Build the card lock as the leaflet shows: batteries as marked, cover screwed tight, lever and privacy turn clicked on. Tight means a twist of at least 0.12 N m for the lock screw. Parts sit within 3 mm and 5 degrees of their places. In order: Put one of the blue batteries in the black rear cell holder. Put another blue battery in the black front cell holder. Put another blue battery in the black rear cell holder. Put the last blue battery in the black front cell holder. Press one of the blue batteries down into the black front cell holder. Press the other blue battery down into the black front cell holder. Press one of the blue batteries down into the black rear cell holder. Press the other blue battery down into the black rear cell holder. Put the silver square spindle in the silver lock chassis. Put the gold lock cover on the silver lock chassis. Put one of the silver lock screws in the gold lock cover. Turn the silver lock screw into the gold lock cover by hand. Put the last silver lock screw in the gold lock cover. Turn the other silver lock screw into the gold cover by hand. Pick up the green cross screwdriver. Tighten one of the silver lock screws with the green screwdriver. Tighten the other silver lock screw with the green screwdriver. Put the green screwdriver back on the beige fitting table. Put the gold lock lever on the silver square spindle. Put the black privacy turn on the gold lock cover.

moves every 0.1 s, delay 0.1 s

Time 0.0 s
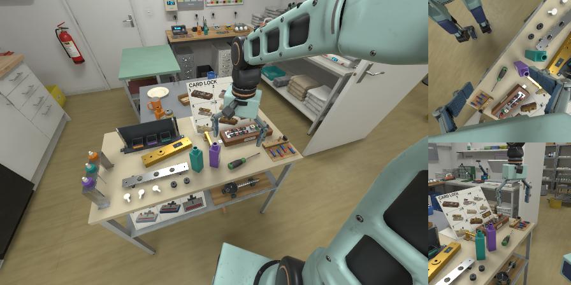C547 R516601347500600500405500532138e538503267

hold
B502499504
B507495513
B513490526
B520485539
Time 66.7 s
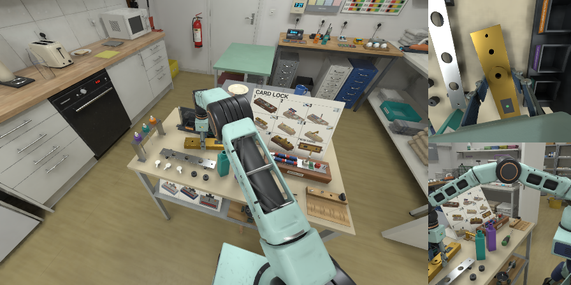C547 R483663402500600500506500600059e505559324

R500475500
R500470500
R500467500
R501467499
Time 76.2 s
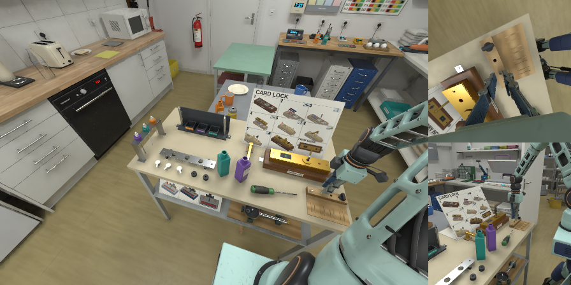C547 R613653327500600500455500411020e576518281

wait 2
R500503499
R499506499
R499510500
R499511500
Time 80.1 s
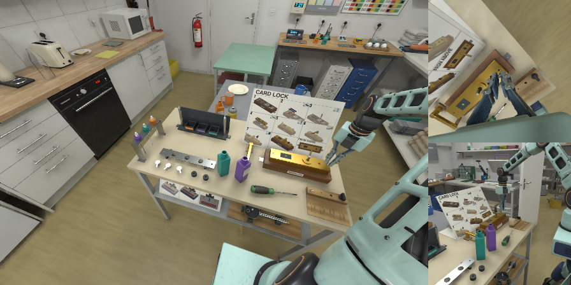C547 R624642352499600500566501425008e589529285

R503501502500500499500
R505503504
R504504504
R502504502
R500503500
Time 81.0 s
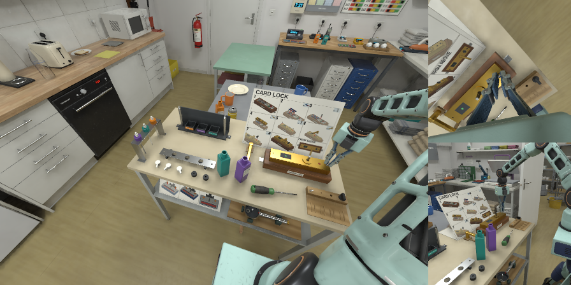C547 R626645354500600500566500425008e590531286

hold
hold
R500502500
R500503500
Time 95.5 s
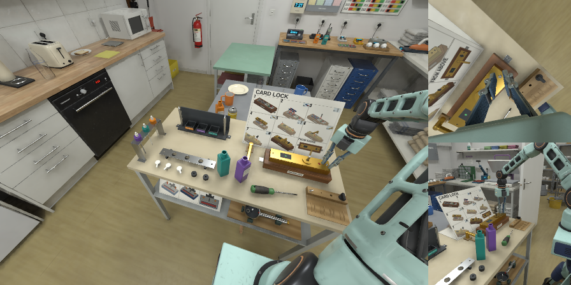C547 R626647354501600500563500422019e590532287

hold
hold
R500501500500501500491
R500501500500501500491
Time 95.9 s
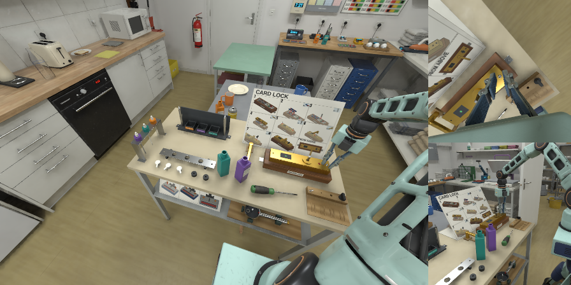C547 R626647354500600500566500425019e591533287

R500501500500500500491
R500500500500500500490
hold
hold
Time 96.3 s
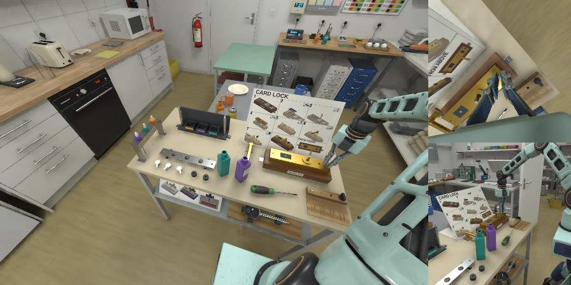C547 R626647354500600500566500425008e591533287

hold
hold
R500500500500513500500
R500500500500537500500
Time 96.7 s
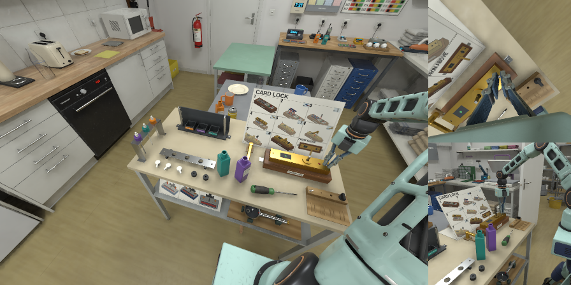C547 R626647354500600500564500423008e591533287

R500500500500554500500
R500500500500558500500
R500500500499558500500
R500500501499559500500
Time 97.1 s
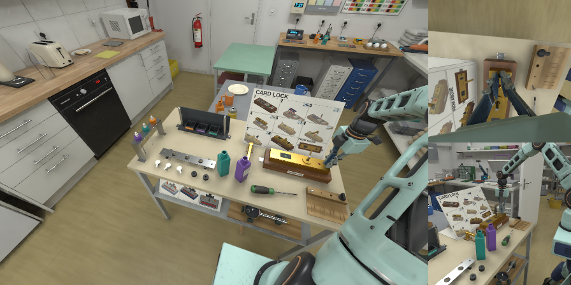C547 R626647354500600501491501400008e586531290

R500500501500560500500
R500500501500560500500
R500501501500559500500e484500514
R500501501500558500500
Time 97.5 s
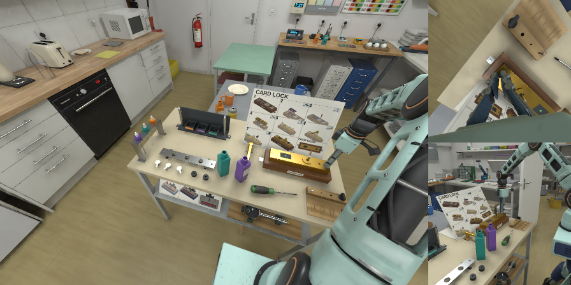C547 R626647354500600500416500445008e580530295

R500501501500560500500
R500501501500560500500
R500501501500558500500
R500501501500558500500
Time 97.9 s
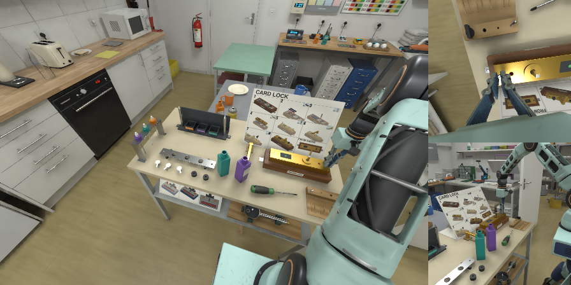C547 R626647354500600500405500531008e574530301

R501501501500559500500
R501501500500560500500
R501501500500560500500
R501501500499559500500
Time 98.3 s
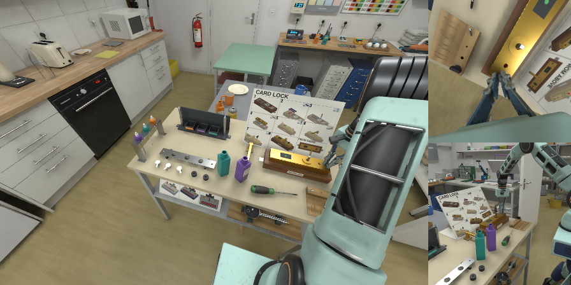C547 R626647354500600501465499594008e568531305

R501501500499559500500
R501501500500559500500
R501501500500559500500
R501501500499559500500e485511514
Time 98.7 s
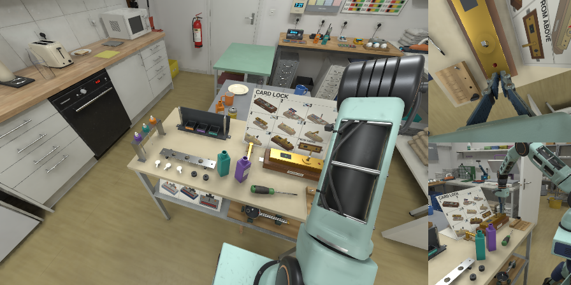C547 R626647354500600501542499591008e563534310

R501501500499559500500
R501502500499559500500
R501502500499559500500
R501502500499559500500
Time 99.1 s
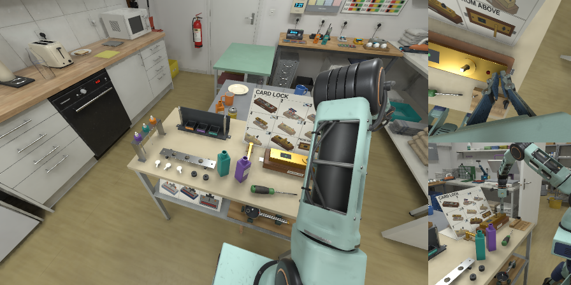C547 R626647354500600501599500513008e557538316

R501502500499545499500
R500502500499522499500
R501501500500506500500
hold
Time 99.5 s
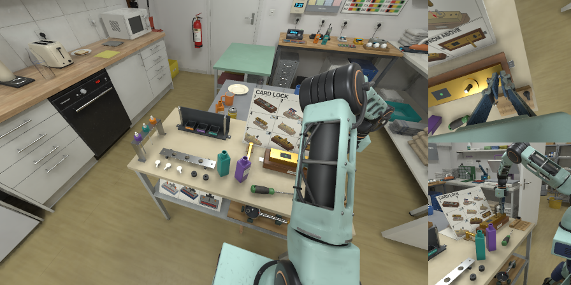C547 R626647354500600500592500461008e553542319

hold
R500501500500499500514
R500501500500499500511
hold
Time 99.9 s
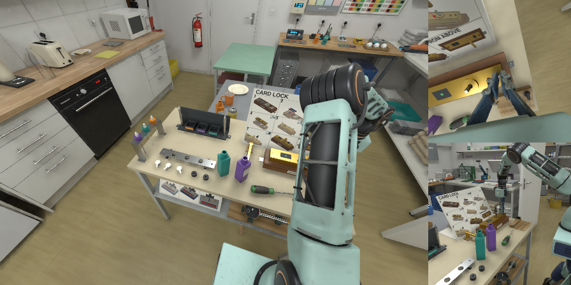C547 R626647354500600500592500461010e553542319

hold
R500502499500487500500
R500502499500463500500
R500502499500446500500
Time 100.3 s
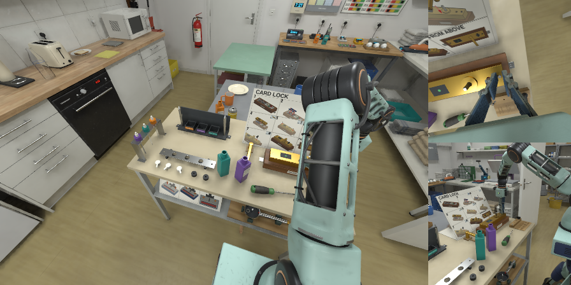C547 R626647354500600501597500476018e554541318

R500503499500441500500
R500503499500441500500e511493492
R500502499499441500500
R499502499499440500500
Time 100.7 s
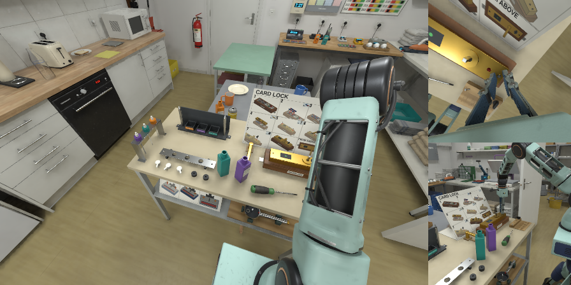C547 R626647354501600501586499550019e558537314

R499502499500441501500
R500502499500441501500
R500502500500441500500
R499502501500441500500
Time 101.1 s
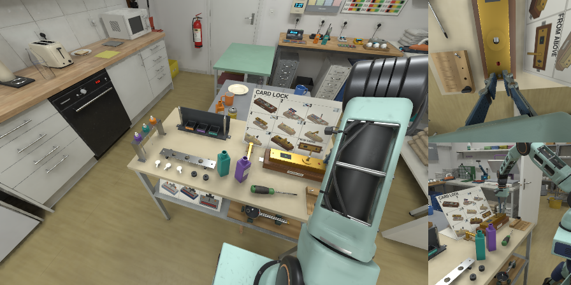C547 R626647354501600500502500600019e564533309

R500502500500442500500
R500502499500441500500
R500502499500441500500
R500502499499441500500
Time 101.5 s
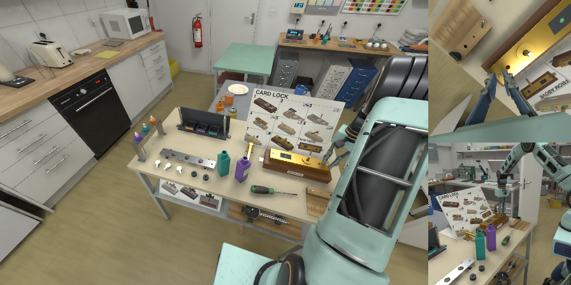C547 R626647354501600501431500573019e570531304

R500502499499441500500
R500502499500441501500
R500502498500442501500
R500502499500442500500
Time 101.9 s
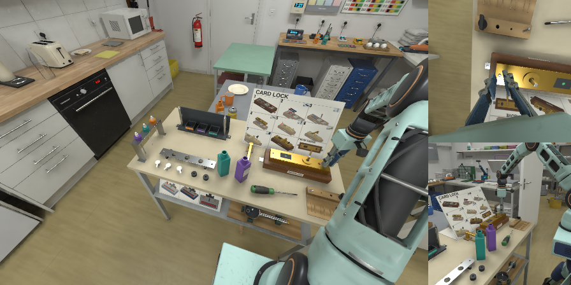C547 R626647354500600501402500480019e576530299

R499502501500441500500e510500492
R500501501500441500500
R500501500500441500500
R500501500500441500500
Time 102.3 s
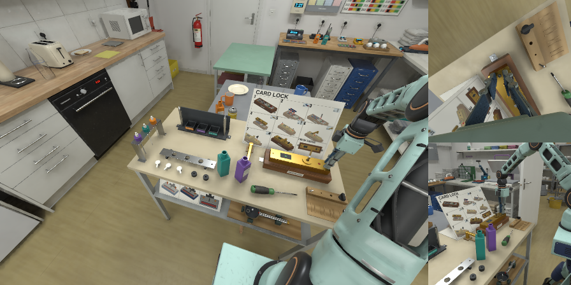C547 R626647354500600500455500411019e582530294

R500501501500442500500
R500501501501441500500
R500501500501442500500
R501501499500455500500
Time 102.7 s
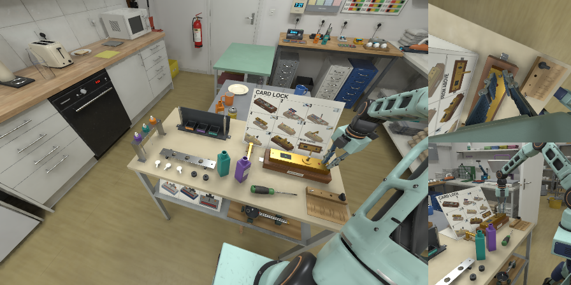C547 R626647354500600500541500409019e588531289

R501501500500479500500
hold
R500501500500500500500
hold
R500501500500501500491
R500501500500501500491
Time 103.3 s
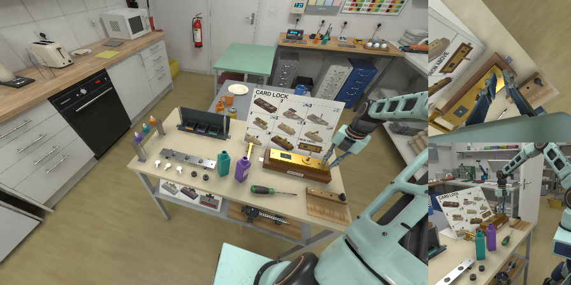C547 R626647354500600500567500425019e591532287

R500501500500500500491
R500500500500500500487
hold
hold
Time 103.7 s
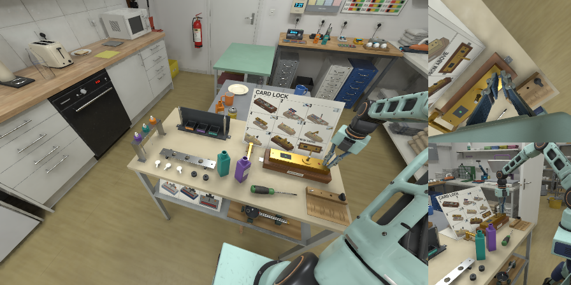C547 R626647354500600500567500425010e591532287

hold
hold
R500500500500514500500
R500500500500538500500
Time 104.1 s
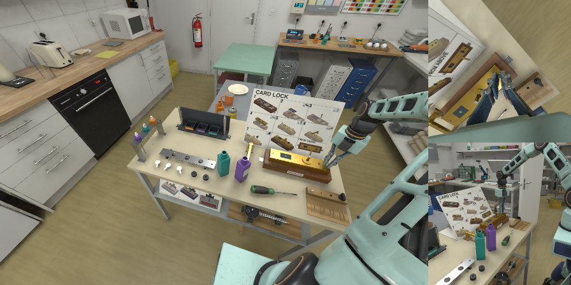C547 R626647354500600500566500425008e591532287

R500500500500553500500
R500500500500558500500
R500500500500559500500
R500500500499558500500
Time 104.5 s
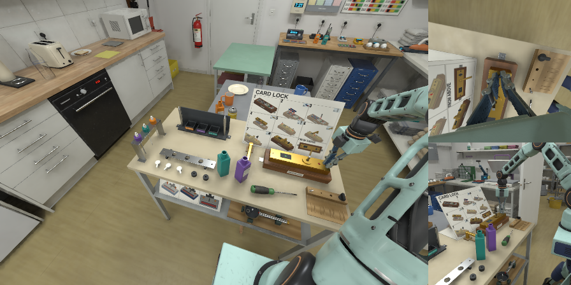C547 R626647354500600501512501401008e586531291

R500500501499559501500
R500500501500559500500
R500501501500559499500
R500501501500559500500
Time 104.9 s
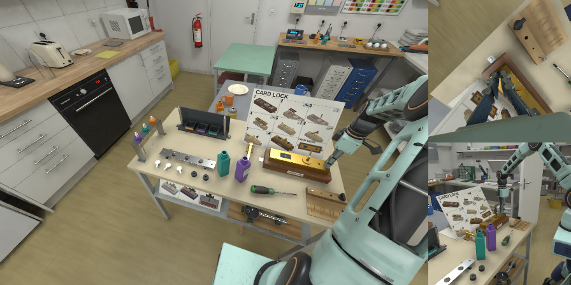C547 R626647354500600500423500436007e580530295

R500501501500559500500
R500501501499559500500
R500501501499558500500e484504514
R500501501500558500500
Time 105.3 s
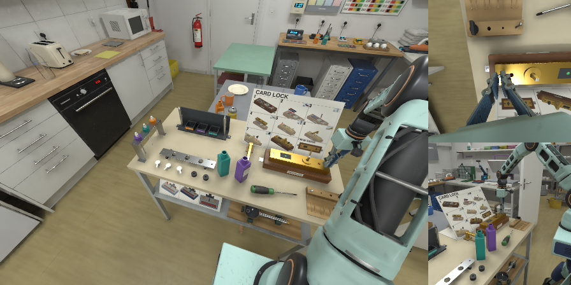C547 R626647354500600500402500521007e574530300

R501501500500559500500
R501501500500559500500
R501501500499559499500
R501501500499558499500
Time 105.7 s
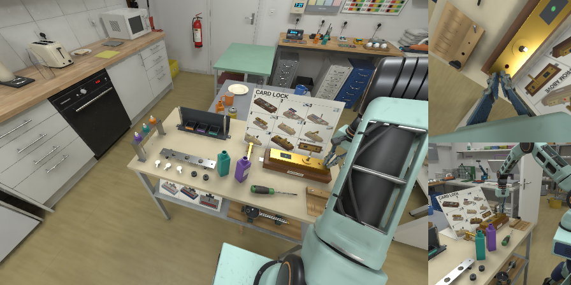C547 R626647354500600501445499584007e568532305

R501501500500558500500
R501501500500559500500
R501501500499559499500
R500501500499559499500
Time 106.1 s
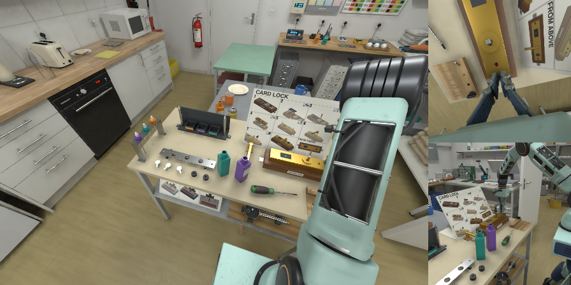C547 R626647354500600501542499591007e563534310

R501501500500559499500
R501502500500559500500e486512514
R501502500499559500500
R501502500499559500500
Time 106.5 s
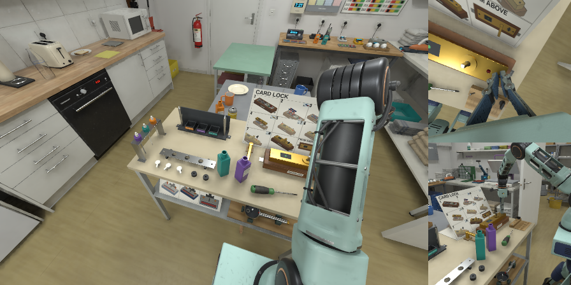C547 R626647354500600501597500524007e557538316

R501502500499545499500
R501502500500521499500
hold
R501502500500500500500
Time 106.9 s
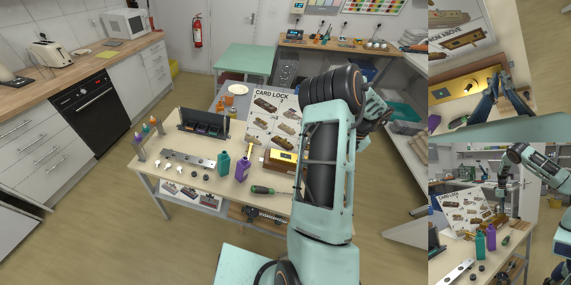C547 R626647354500600500593500463007e553542319

hold
hold
R501502500500500500514
R501502500500500500512
hold
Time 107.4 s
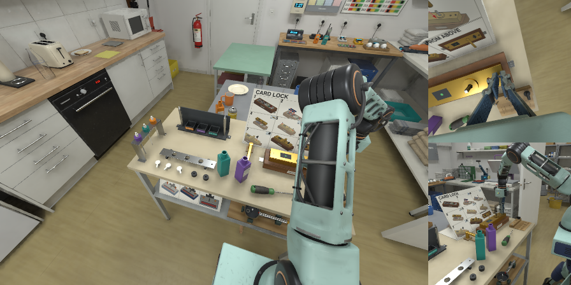C547 R626647354500600501592500461007e553542319

R499502500
R499502500500485500500
R499502500500462500500
R499503499499446500500
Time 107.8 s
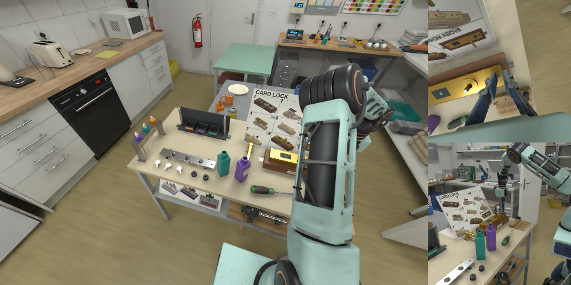C547 R626647354501600501595500469019e553541319

R499503498499441500500
R500503498500440501500
R500502498500440501500
R500502499500439500500
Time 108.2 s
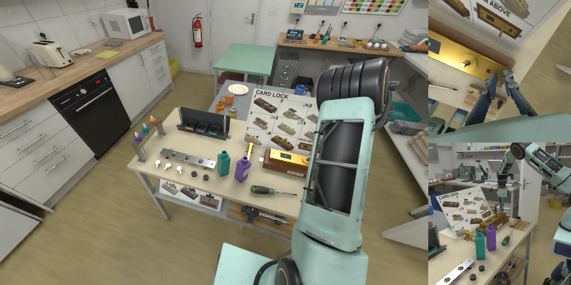C547 R626647354501600501587499549019e559537314

R499502500500441500500
R500502500500441500500e511495491
R500502500500441500500
R500502500500441500500
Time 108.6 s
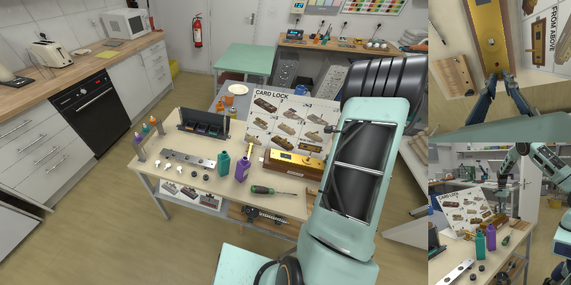C547 R626647354501600501514499599019e564533309

R500502499500442500500
R500502499499442500500
R500502500500442500500
R500502499500440501500
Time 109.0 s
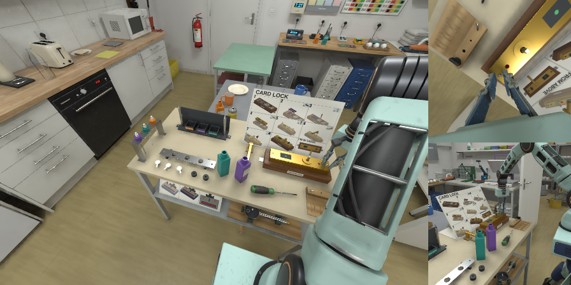C547 R626647354501600500432500573019e569531304

R500502498499441500500
R500502499500441500500
R499502499500442500500
R500502499500442500500
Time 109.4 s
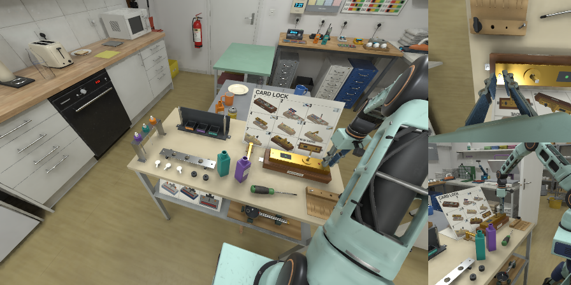C547 R626647354500600501400500491019e576530299

R500502500500441500500
R501502500500441500500
R500501500500442500500
R500501501500442500500
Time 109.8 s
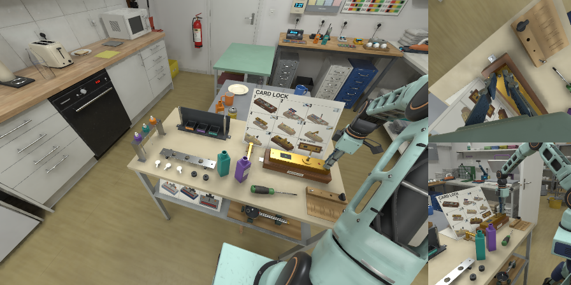C547 R626647354500600500445500417019e582530294

R500501501500441500500e511503492
R501501500500441500500
R500501500500442500500
R500501500500454500500
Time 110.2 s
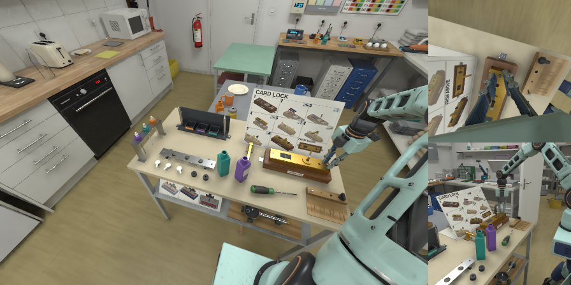C547 R626647354500600500530500405019e587531290

R500501500500479500500
R500501499500495500500
hold
hold
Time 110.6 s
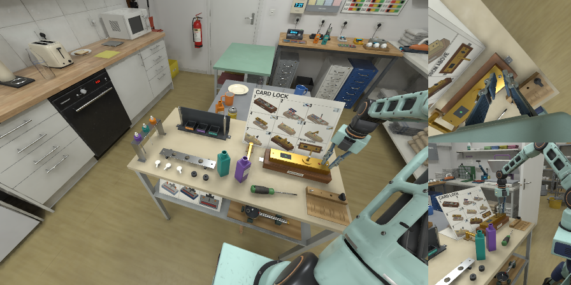C547 R626647354501600500566500425019e590532287

R500501499500501500490
R500501499500501500490
R500501500500501500491
R501500500500501500491
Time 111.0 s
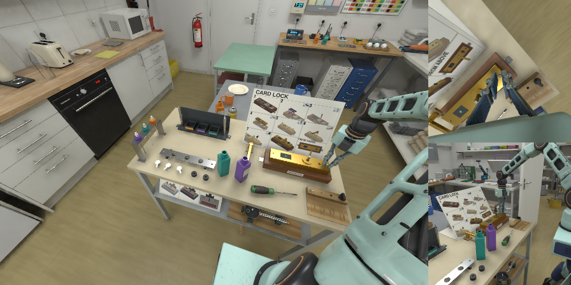C547 R626647354500600500566500425009e590532287

hold
R501500500500500500500
hold
hold
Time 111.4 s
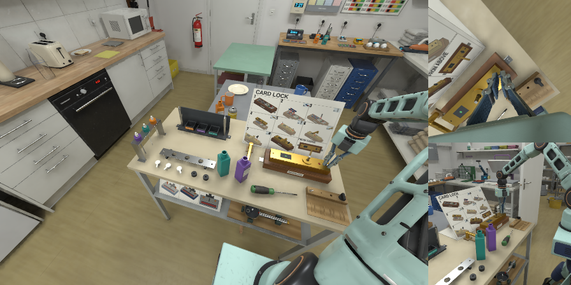C547 R626647354500600500566500425007e590532287

R500500500500513500500
R500500500500537500500
R500500500500554500500
R500500500499558500500
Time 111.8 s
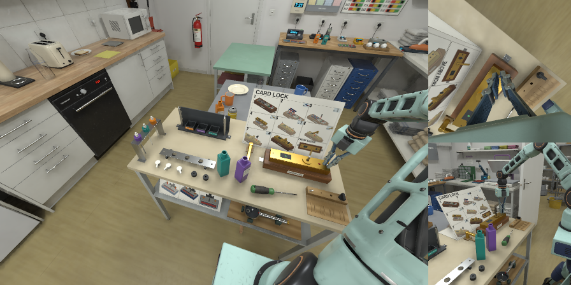C547 R626647354500600501544501410007e589532288

R500500500499558500500
R500501500499558500500
R500501501500559500500
R500501501499558499500
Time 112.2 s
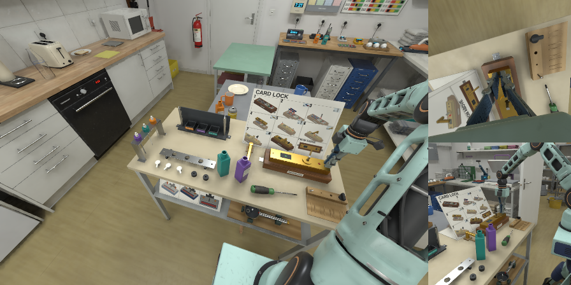C547 R626647354500600500458500409007e583530293

R500501501499558500500
R500501501500559500500
R500501501500558500500
R500501501500559500500
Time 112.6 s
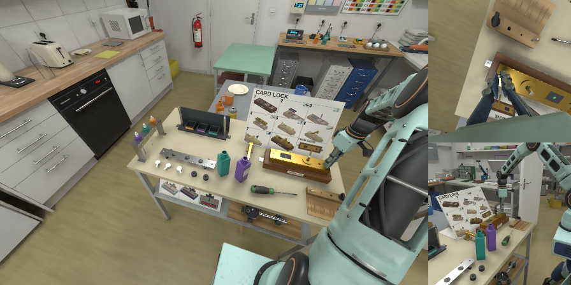C547 R626647354500600500403500476007e577530298

R500501501499559500500
R500501501499559500500
R501501501500559499500
R501501500500559499500e483504514
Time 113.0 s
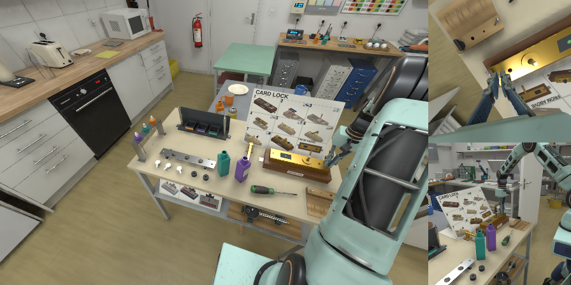C547 R626647354500600500421500561007e572531303

R501501500500558500500
R501501500499558500500
R501501500499559500500
R501501500499560499500
